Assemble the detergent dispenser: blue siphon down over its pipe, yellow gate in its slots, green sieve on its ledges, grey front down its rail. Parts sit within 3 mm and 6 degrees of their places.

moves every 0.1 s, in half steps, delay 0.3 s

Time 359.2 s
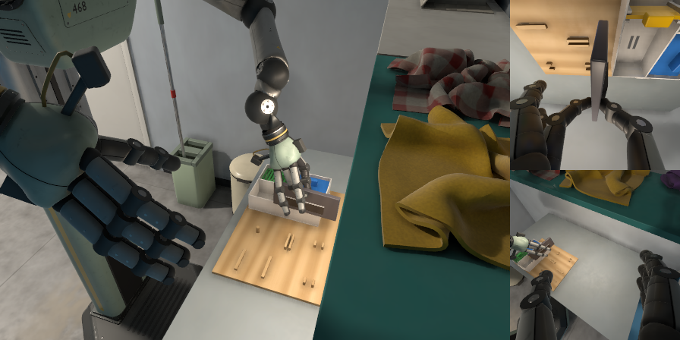C538 R476561316576564513523492403126t500425645i523574647m500574647r477574647e355544309 L531642414549584475539505592005t500514644i523422645m500491646r477416643e500563508

L528498519500438500500e459550422
L528496519501436498500e448554419
L529500522501438498500e443548428
L528502526500438500500e456530441
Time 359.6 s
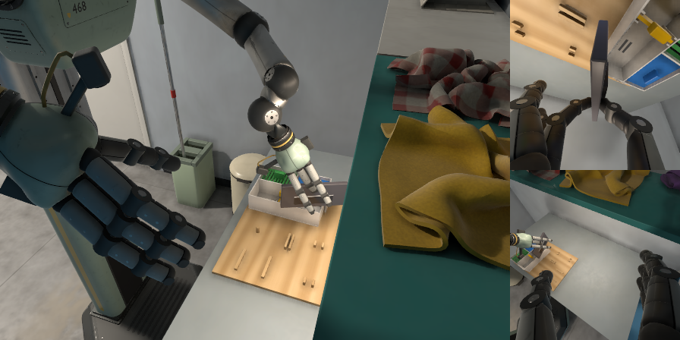C538 R476561316576564513523492403126t500425645i523574647m500574647r477574647e355544309 L536642418554584496498506600005t500514644i523422645m500491646r477416643e495572496

L529502530500438500500e482504447
L532500530500438500500e503480450
L536500528500440500500e517468456
L533502529500448500500e521462463
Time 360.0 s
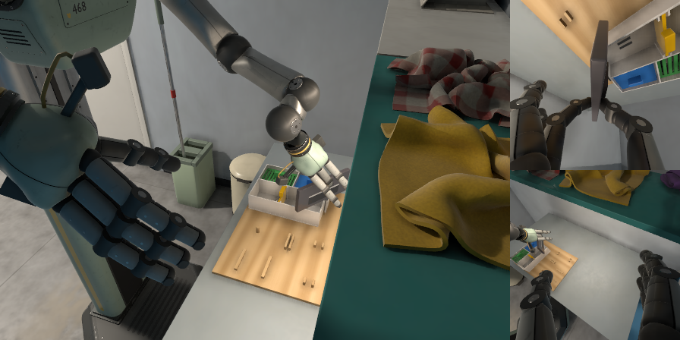C538 R476561316576564513523493403126t500425645i523574647m500574647r477574647e355545309 L544642423548584524447506585005t500514644i523422645m500491646r477416643e483582481

L526504528500458497500
L517506520500470497500
L511508515498482499500
L503508508498492499500
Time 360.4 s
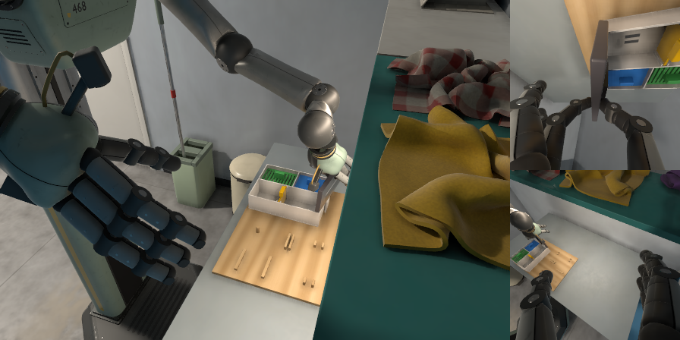C538 R476561316576564513523492403126t500425645i523574647m500574647r477574647e355544309 L551643430532584543415505553005t500514644i523422645m500491646r477416643e486577472

L499506504
L499502502
hold
hold
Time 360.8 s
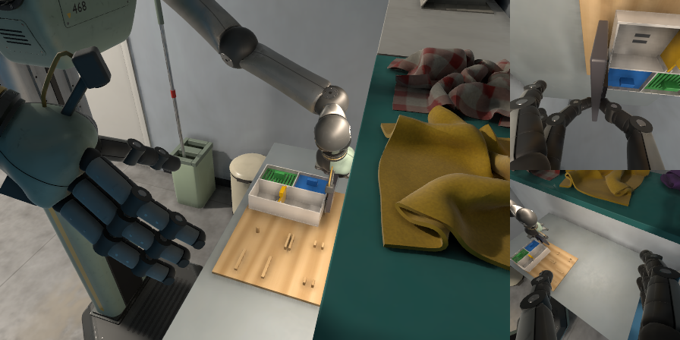C538 R476561316576564513523492403126t500425645i523574647m500574647r477574647e355545309 L554646433525584548408506539005t500514644i523422645m500491646r477416643e488573469

hold
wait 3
L499498502
hold
hold
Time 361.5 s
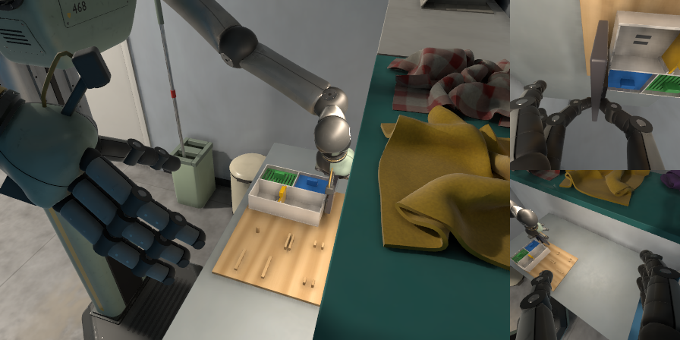C538 R476561316576564513523492403126t500425645i523574647m500574647r477574647e355544309 L554646433526584548408506539005t500514644i523422645m500491646r477416643e488573469

L497498503
hold
L495502503498502499500
L493506502498504499500
L495506503
L496506505
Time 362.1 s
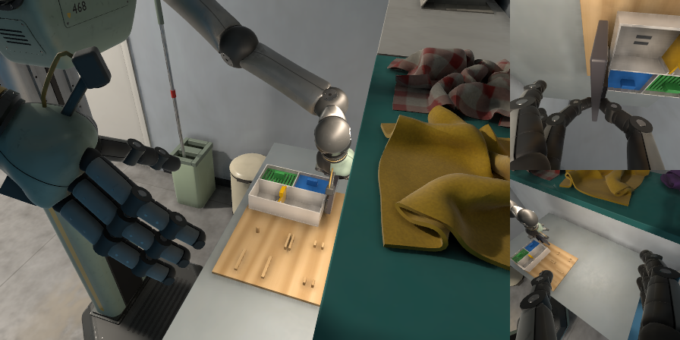C538 R476561316576564513523492403126t500425645i523574647m500574647r477574647e355544309 L555646433526584548408506539005t500514644i523422645m500491646r477416643e488572469

L496510505
L496512505
L497512503
L497512503
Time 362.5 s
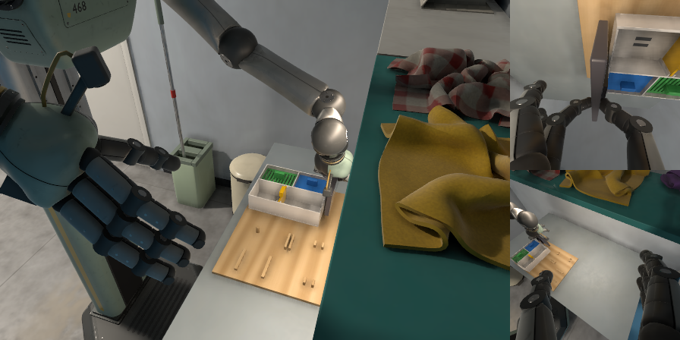C538 R476561316576564513523492403126t500425645i523574647m500574647r477574647e355544309 L554648433527584547409507540005t500514644i523422645m500491646r477416643e488573470

L497508503
hold
hold
L497496503
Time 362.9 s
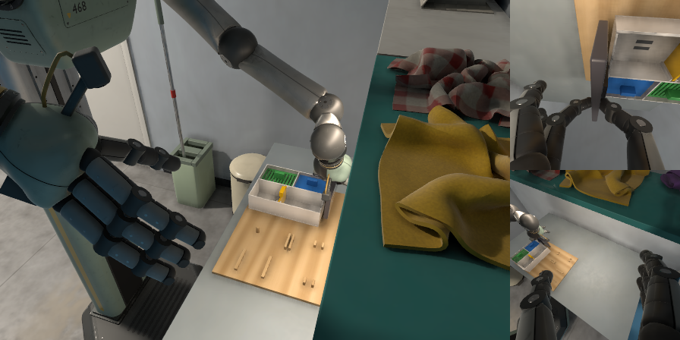C538 R476561316576564513523492403126t500425645i523574647m500574647r477574647e355544309 L554651433527584547409507540005t500514644i523422645m500491646r477416643e488573469

L497498503
L497506503
L497516503
L496524502
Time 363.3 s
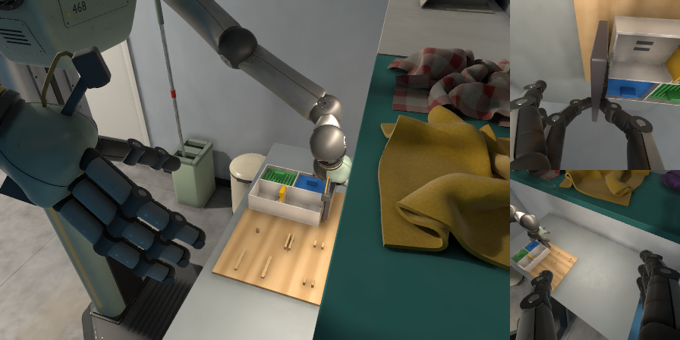C538 R476561316576564513523492403126t500425645i523574647m500574647r477574647e355544309 L554652433527584547409507540005t500514644i523422645m500491646r477416643e488573469

L496528502
L496530502
L497526503
L497518503
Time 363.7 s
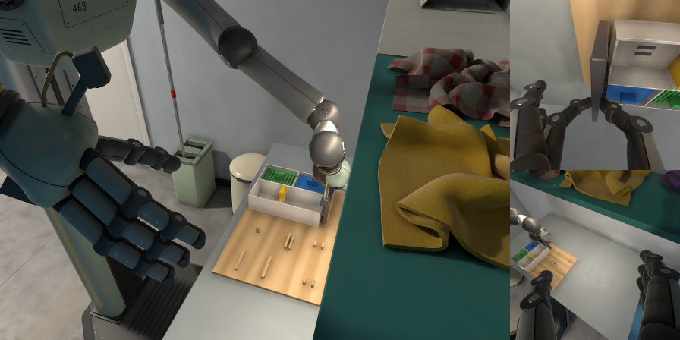C538 R476561316576564513523492403126t500425645i523574647m500574647r477574647e355544309 L553657433527584547409507540005t500514644i523422645m500491646r477416643e487573468

L497508503
hold
L497500503
hold
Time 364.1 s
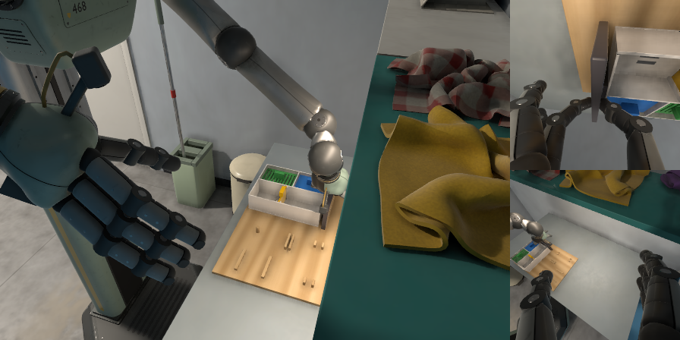C538 R476561316576564513523492403126t500425645i523574647m500574647r477574647e355544309 L553662433527584547409507540005t500513644i523422645m500491646r477416643e486572464

hold
Lt500487494m500521489r500498499
L497502503t500499500m500501500r500499500
Lt500501500m500499500
L497500503
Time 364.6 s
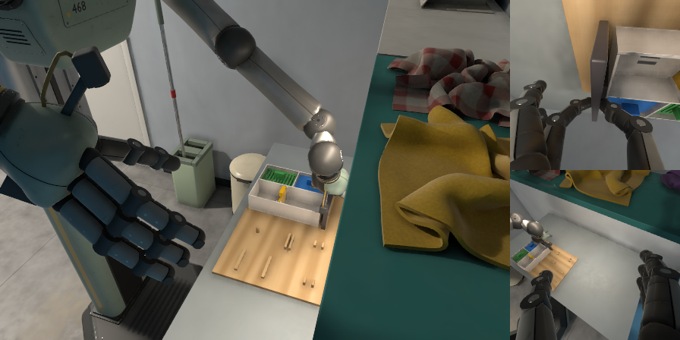C538 R476561316576564513523492403126t500425645i523574647m500574647r477574647e355544309 L553662433527584547409507540005t500513644i523422645m500491646r477416643e486571464

L497498503t500501500r500501500
Lt500501500i500498499m500500499r500499500
Lt500506500i500494497m500495499r500497498
Lt500510500i500487493m500490499r500489493
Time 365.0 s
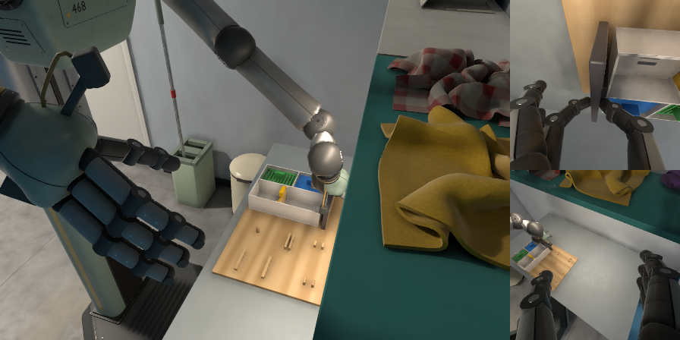C538 R476561316576564513523492403126t500425645i523574647m500574647r477574647e355544309 L553662433527584547409507540009t500515644i523422645m500488647r477415643e486571464

Lt500511501i500486492r500489492
L496494505t500508501i500487492m500497501r500490493
L496486505t500509501i500489492m500497501r500492493
L494472500t500507500i500491493m500495500
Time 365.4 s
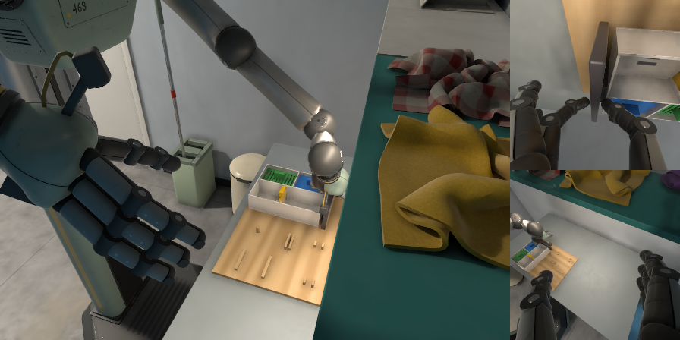C538 R476561316576564513523492403126t500425645i523574647m500574647r477574647e355544309 L553662433527584547409507540020t500520644i523414641m500482646r477410639e486572464

L490454494t500507500m500492500r500493494
L477446483t500508500i500496497m500490500
L464448469500500500500t500510500m500489500r500494495e489506491
L451460455t500511500i500499499m500488500r500497497e482506474
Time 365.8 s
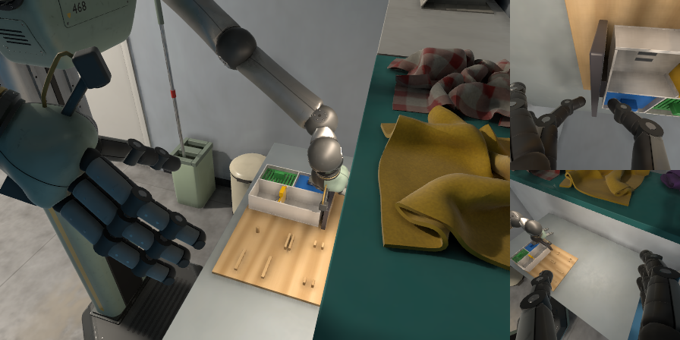C538 R476561316576564513523492403126t500425645i523574647m500574647r477574647e355544309 L553658432527584546409507540035t500529645i523400632m500477647r477403634e487573466

L445474447t500512500m500488500e477506465
L448484450t500511500m500489500e476504464
L459490462500500500500t500507500e484498470
L471496475t500503500e490496478
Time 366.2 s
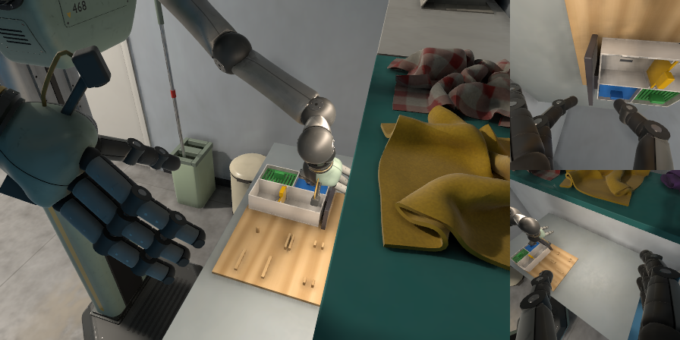C538 R476561316576564513523492403126t500425645i523574647m500574647r477574647e355544309 L545648424528584546409508541058t500540645i523398630m500464647r477398630e484576466

L482498487m500498500
L490498497
hold
hold
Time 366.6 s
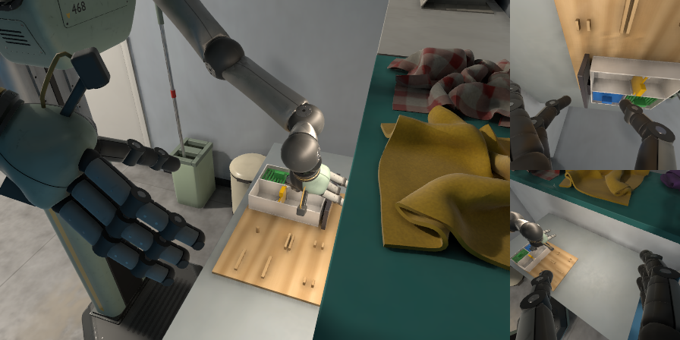C538 R476561316576564513523493403126t500425645i523574647m500574647r477574647e355544309 L537647416528584546409507541074t500547645i523398629m500456647r477397629e480577461

hold
hold
hold
hold
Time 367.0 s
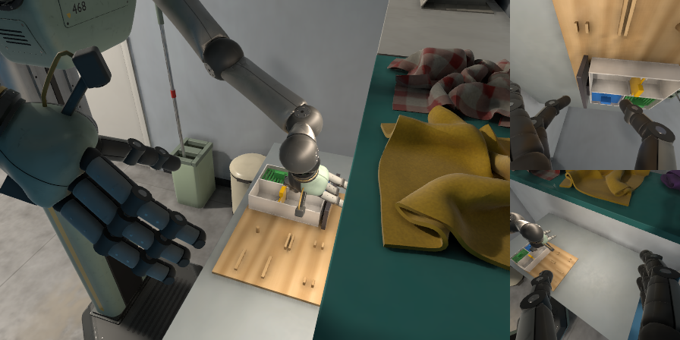C538 R476561316576564513523492403126t500425645i523574647m500574647r477574647e355544309 L536647415527584546409507541074t500547645i523397629m500455647r477397629e479577460

hold
hold
hold
hold
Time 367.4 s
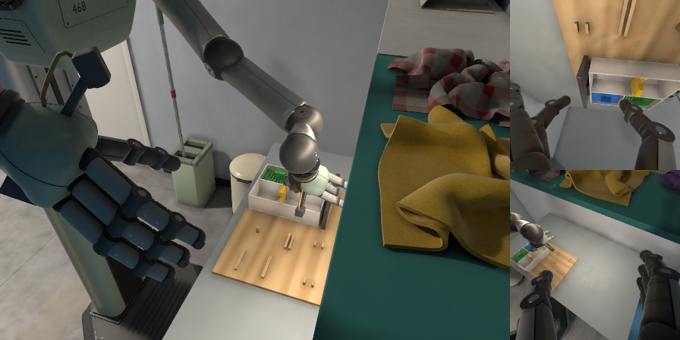C538 R476561316576564513523492403126t500425645i523574647m500574647r477574647e355544309 L536647415527584546409507541074t500547645i523397629m500455647r477397629e479577460

done
